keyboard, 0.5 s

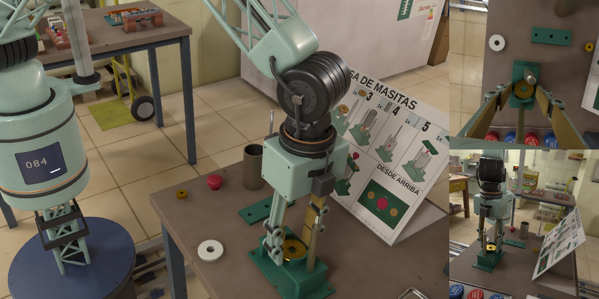R 129 613 550, 0 100 0, 86 0 51, 70. Camera 703, 0 58 82, 100 1 0

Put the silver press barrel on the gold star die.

> a22 r41 w35 z6
